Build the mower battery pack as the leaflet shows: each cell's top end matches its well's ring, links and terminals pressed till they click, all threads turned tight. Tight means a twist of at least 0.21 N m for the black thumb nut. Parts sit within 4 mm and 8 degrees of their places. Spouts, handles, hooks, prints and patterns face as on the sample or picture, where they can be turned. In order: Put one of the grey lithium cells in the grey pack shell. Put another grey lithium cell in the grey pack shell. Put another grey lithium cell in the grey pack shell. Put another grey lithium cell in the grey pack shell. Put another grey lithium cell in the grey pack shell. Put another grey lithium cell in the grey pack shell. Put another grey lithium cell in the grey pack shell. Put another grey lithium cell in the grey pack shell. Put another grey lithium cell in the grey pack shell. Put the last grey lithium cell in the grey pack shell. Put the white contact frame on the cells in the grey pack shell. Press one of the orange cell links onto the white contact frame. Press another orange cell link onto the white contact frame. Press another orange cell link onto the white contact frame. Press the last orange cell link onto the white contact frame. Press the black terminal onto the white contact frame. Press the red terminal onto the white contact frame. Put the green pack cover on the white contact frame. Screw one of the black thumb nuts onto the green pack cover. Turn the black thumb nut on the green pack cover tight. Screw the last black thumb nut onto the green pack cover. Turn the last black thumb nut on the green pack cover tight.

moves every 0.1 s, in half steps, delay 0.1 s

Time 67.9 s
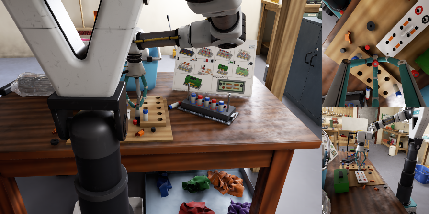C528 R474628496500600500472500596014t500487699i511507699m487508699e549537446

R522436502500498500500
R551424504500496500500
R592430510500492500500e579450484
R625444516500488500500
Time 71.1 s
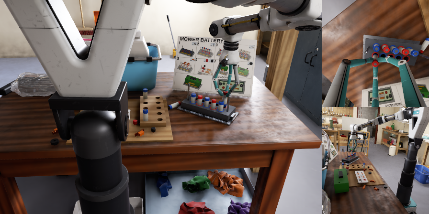C528 R571619508502600503446499584014t500487699i511507699m487508699e591518420

hold
hold
R497500498
R497504498
R497510498
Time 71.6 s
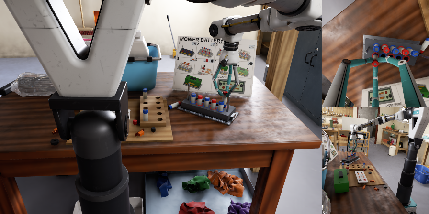C528 R571619508502600503446499584014t500487699i511507699m487508699e591518420

R498512496
R498512496
R498510496
R497510498
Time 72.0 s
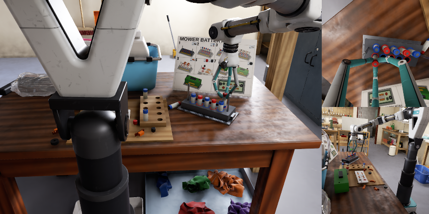C528 R571621508502600503446499584014t500487699i511507699m487508699e591519420

R498510499
R498512499i473487488m527484487
R499512497
R498512496
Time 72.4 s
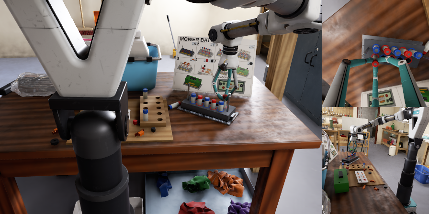C528 R571623508502600503446499584014t500487699i511507699m487508699e590520421

R498510496
R497510498
R498508499
R498506499t500518494m528485487
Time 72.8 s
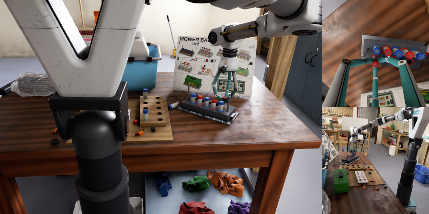C528 R571626508502600503446499584014t500487699i510507699m486507699e590521421

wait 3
Rt500509497i486493495m515492494
Rt500500499i500500501m500500501
Rt500499500i501500500m499500500
Rt500499500i501501500m499501500
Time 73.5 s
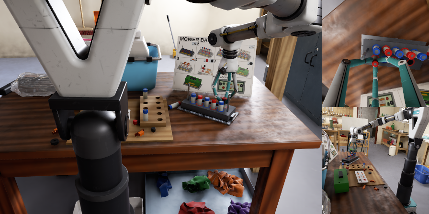C528 R571627508502600503446499584017t500486699i512508700m485508700e589522421

Rt500498500i501501499m499501499
Rt500498500i502501500m498501500
Rt500494500i506503500m496503500
Rm497502500
hold
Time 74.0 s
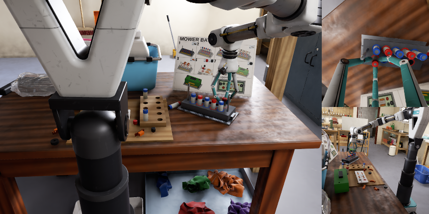C528 R571627508502600503446499584027t500481699i516510699m482511700e589522421

hold
R497488498
R497472498
R497448498
R495424497
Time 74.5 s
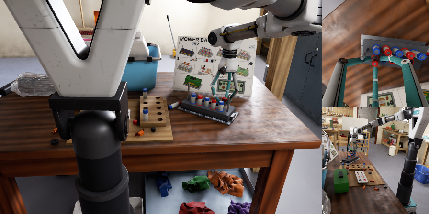C528 R571626508502600503446499584031t500479699i519511700m481511700e589521421

R471416490
R430428477
R388454466499498502500e501486505
R359480459
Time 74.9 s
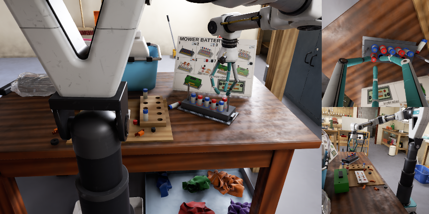C528 R568615507502600503446499584031t500479699i519511700m481511700e592517419

R347500456497498501500
R342510453
R341514455497498501500
R342514453
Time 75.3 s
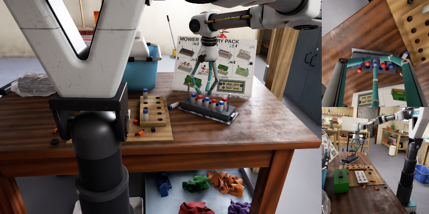C528 R544613500502600502446499584031t500479699i519511700m481511700e590518422

R342514453498498503500e452530542
R342512453
R342514453
R342514453499498502500
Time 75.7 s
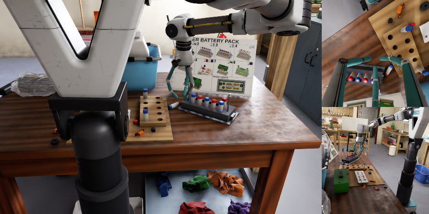C528 R519616493501600502445499583031t500479699i519511700m481511700e582524429

R348514455497498501500
R358514461e425534544
R385518467499498502500e436530534
R421524477e455524522
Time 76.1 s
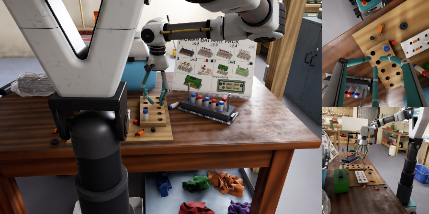C528 R495618487501600500444500583031t500479699i519511700m481511700e570530437

R455522485
R479514492
hold
hold
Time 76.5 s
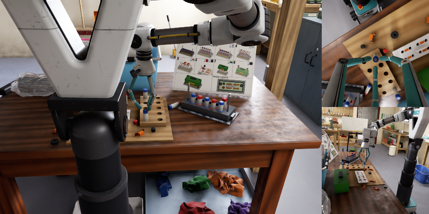C528 R484622484500600500444500583031t500479699i519511700m481511700e563534440

hold
hold
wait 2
R499510497
R501520498498500499500
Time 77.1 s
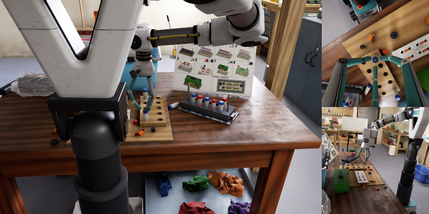C528 R484622484500600500444500583031t500479699i519511700m481511700e563534440

R499530497
R499530497
R499522497
hold
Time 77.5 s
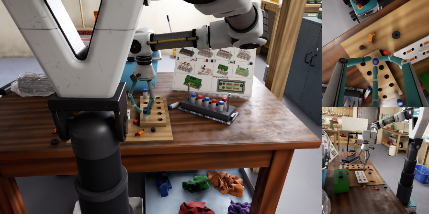C528 R485627484500600499444501583031t500479699i519511700m481511700e562536440

R498502499
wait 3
Rt500502500i498498500m503498500
Rt500504500i496497500m505497500
Ri496497500
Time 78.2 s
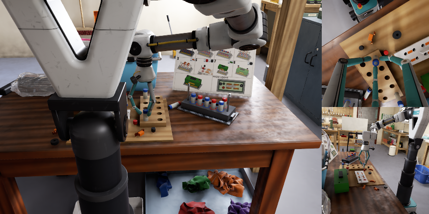C528 R485628484500600499444501583030t500479699i518511700m481511700e562536439

Rt500504501i496497500m505497500
Rt500504501i496497500m505497500
Rt500505500i495498500m505497500
Rt500502499i497499499m503499499
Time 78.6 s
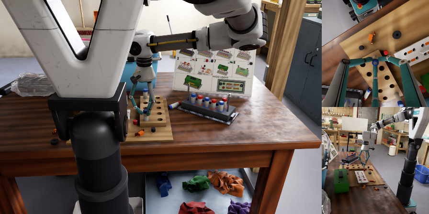C528 R485628484500600500444500583019t500484700i514508700m487508700e562536439

Rt500509496i488494495m512493495
Rt500517493i479488490m522488489
Rt500521492i474485488m527484487
Ri474485488m527484487
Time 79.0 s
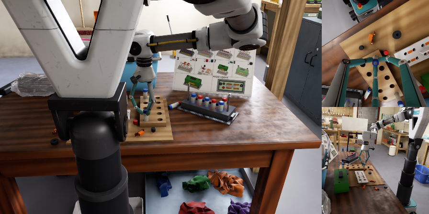C528 R485628484500600500444501583015t500486699i513507699m488507700e562536439

Rt500519493
hold
Ri474486488
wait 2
R497480498
R498462499
R498436499
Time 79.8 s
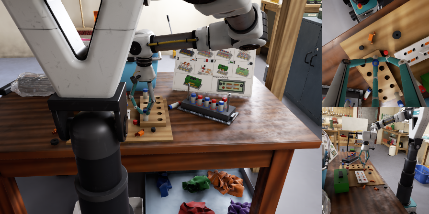C528 R485627484500600500444500583015t500487699i512507699m488507699e562536439

R504422500500502500500
R540420512500506500500
R579426528500510500500e560448482
R620446541500514500500e573450466
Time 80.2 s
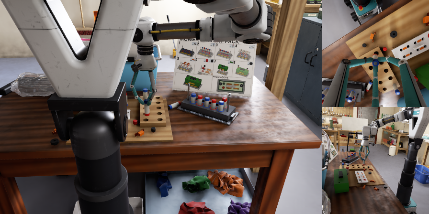C528 R487616485500600500445500584015t500487699i512507699m488507699e565532440

R642462551500518500500e575454459
R654476554498520499500e572462452
R658480556498520499500e564464454
R659480557500520500500e558464457
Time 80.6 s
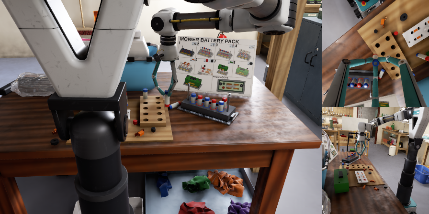C528 R510610493500600499453501588015t500487699i512507699m488507699e577524434

R658482556500520500500
R659482557501520498500
R659482557501520498500i473487488m527484487
R659484557501520498500
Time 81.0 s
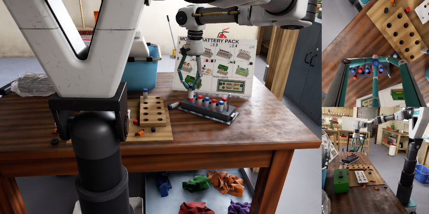C528 R536607502500600499463501593015t500487699i512507699m488507699e585519428

R654492554501520498500
R627522545501516498500
R593554532501512498500e490516506
R553570517e484522511
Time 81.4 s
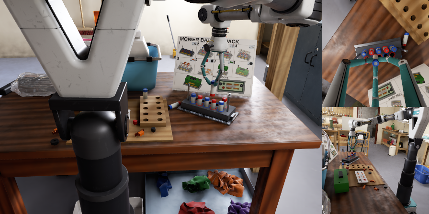C528 R560608511499600499473501596015t500487698i512507699m488507700e588517425

R524562507
R507540500
Rt500518494
hold
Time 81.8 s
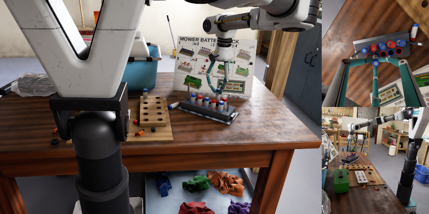C528 R565618512500600499475501597015t500487698i512507699m488507700e586520426

hold
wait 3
R497498498
R495502497504500500500
R495506497507500500500
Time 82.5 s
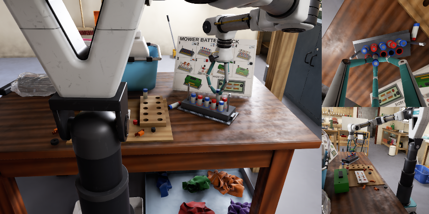C528 R565619512500600499475501597015t500487699i512507699m488507700e586521426

R497508498
R497510498
R497512498
R497512498
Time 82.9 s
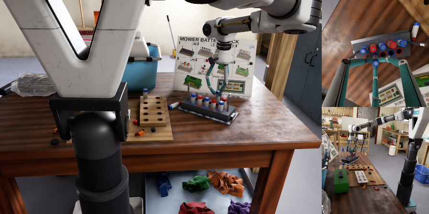C528 R565620513500600502475498597015t500487699i512507699m488507700e587521425

R498510496
R499510497
R499510497
R498510499
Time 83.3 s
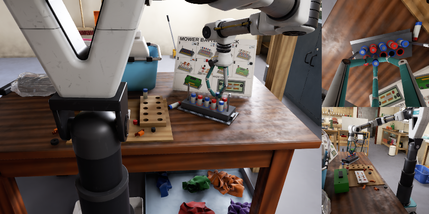C528 R565623513500600502475498597015t500487699i512507699m488507700e586522425

R497510498
R497510498
R497510498
R498510496
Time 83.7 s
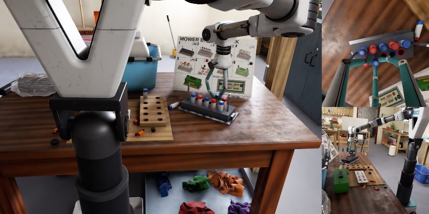C528 R565625513500600502475498597015t500487699i512507699m488507700e586523425

R498510496
R498508496
hold
hold
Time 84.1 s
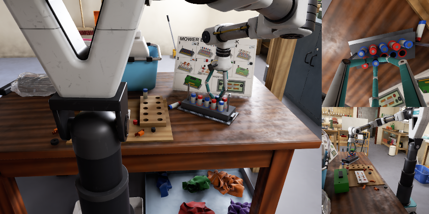C528 R565627513500600502475498597015t500487699i512507699m488507699e585524425

Rt500513496i479490491m521488490
Rt500504499i493496498m507496498
Rt500499500i501500500m499500500
Rt500499500i501501500m499501500
Rt500499500i501501500m499501500
Rt500498500i502501500m499501500
Rt500494500i504503500m495503500
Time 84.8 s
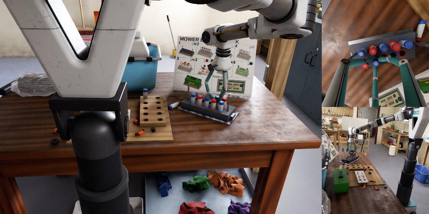C528 R565627513500600502475498597019t500485699i514508699m486509700e585525425

Ri504502500
hold
hold
R498494499
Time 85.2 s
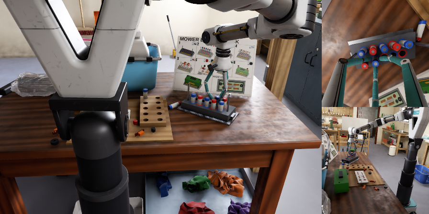C528 R564627513500600502475498597030t500479699i518511699m481511700e585525425

R498480499
R498460499
R494432499
R484412500
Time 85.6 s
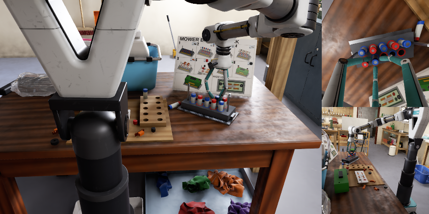C528 R565624513500600502475498597030t500479699i518511699m481511700e585524425

R446412505e501468514
R403426510498498499500
R362450514497494501500
R341468518
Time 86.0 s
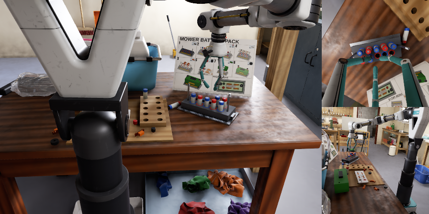C528 R555612514500600502475498597030t500479699i518511699m481511700e586519426

R334480518498494499500
R332484517498494499500e425510565
R332486517500494500500
R331486519500494500500
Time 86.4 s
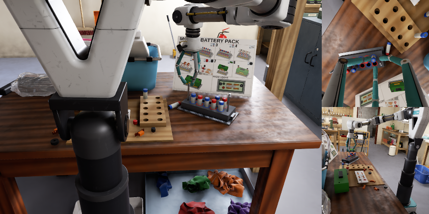C528 R529608517500600501471499596030t500479699i518511699m481511700e576521436

R331488519500494500500
R332488517500494500500
R331488519499494502500e387504559
R332486517499494502500e379502556
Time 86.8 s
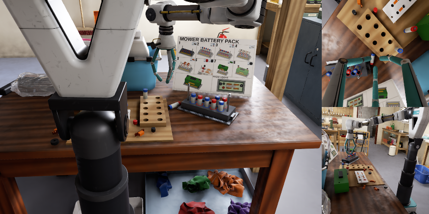C528 R502607521500600501468499595030t500479699i518511699m481511700e561523447

R332486517500494500500e372496552
R332488517500494500500
R337502517500494500500
R346522516500494500500
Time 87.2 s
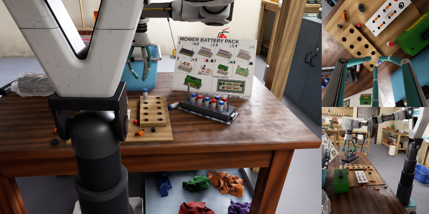C528 R476605524500600500465500594030t500479699i518511699m481511700e540522455

R387558510
R430586505
R472590500
R491574499e467528490
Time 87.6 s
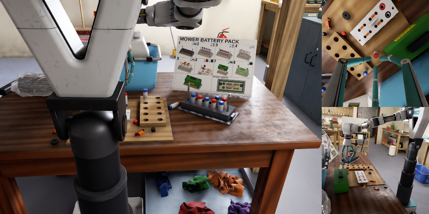C528 R459613526500600499463501593030t500479699i518511699m481511700e519526458

R498544499
hold
R498506496
hold
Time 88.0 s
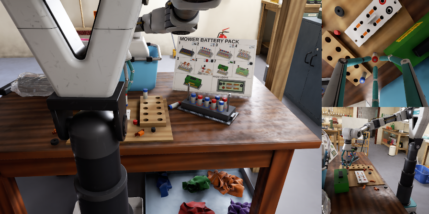C528 R458622526500600500463500593030t500479699i518511699m481511700e515529457

hold
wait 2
R500508496500498500500
R500518496
R500528493
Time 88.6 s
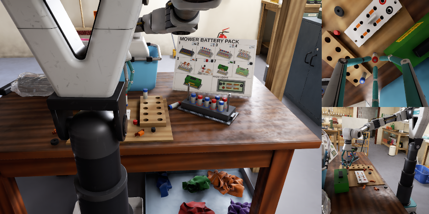C528 R458623526500600500463500593030t500479699i518511699m481511700e515530457

R498528496
R499520497
hold
hold
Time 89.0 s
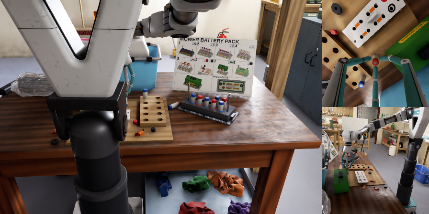C528 R458627526500600500462500593030t500479699i518511699m481511700e514532456

R499500497
hold
hold
Rt500504501i496498500m505497500
hold
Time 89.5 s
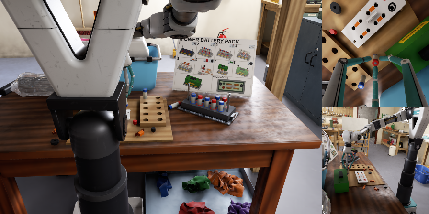C528 R458628526500600500462500593030t500479699i518511699m481511700e514532456

Rt500504500i496498500m505497499
Rt500506500i496497500m505497500
Rt500506500i496497500m505497500
Rt500501500i499499500m501499500
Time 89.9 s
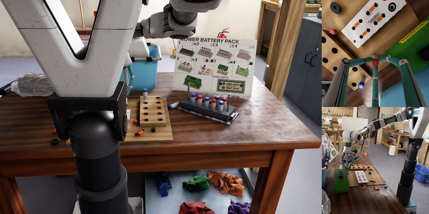C528 R458628526500600500462500593018t500485700i514508700m487508700e514532456

Rt500507497i489494496m510494496
Rt500515494i480489491m520489491
Rt500521491i473485487m526485487
Rt500519492i474485488
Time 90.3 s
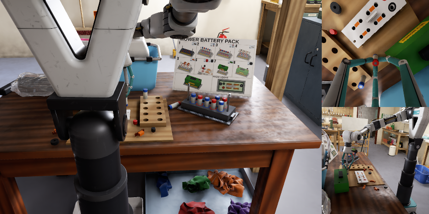C528 R458628526500600500462500593015t500487699i513508699m488507699e514532456

hold
hold
R499480497
R499458497
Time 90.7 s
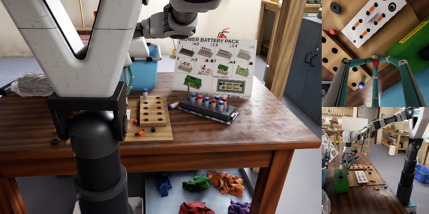C528 R458628526500600500462500593014t500487698i512508699m488507699e514532456

R498426499
R498398499
R499368497t500517494i474484488m526487488e536440521
R511352497e543432521
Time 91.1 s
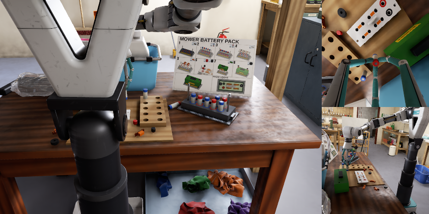C528 R458617526500600500462500593014t500487698i512508699m488507699e517529457

R545364494e568436515
R588394492498504499500e596454499
R628436487e618474486
R650466486498506499500e628486471
